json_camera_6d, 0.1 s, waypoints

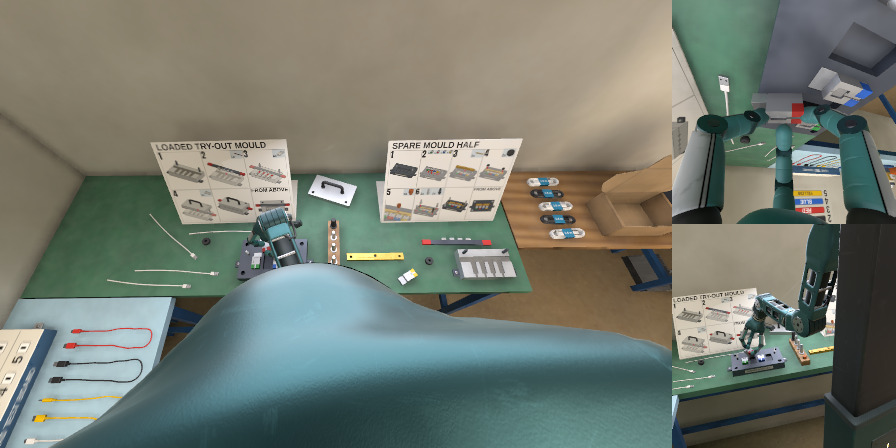R -248 71 861, -44 55 71, -11 75 -65, 23, tips 0 -28 151, 26 15 152, 2 -1 137. Base. Camera 860, 0 -46 -89
{"arm": {"position": [-0.248, 0.071, 0.861], "rotation": [0.892, 0.365, 0.268, -0.111, 0.751, -0.651], "gripper": 0.023, "thumb": [0.000, -0.028, 0.151], "index": [0.026, 0.015, 0.152], "middle": [0.002, -0.001, 0.137]}, "base": [0.000, 0.000, 0.000]}

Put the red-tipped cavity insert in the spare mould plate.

{"arm": {"position": [-0.248, 0.071, 0.861], "rotation": [0.891, 0.362, 0.273, -0.102, 0.746, -0.658], "gripper": 0.010, "thumb": [0.000, -0.002, 0.139], "index": [-0.008, -0.005, 0.132], "middle": [0.003, -0.001, 0.139]}, "base": [0.000, 0.000, 0.000]}
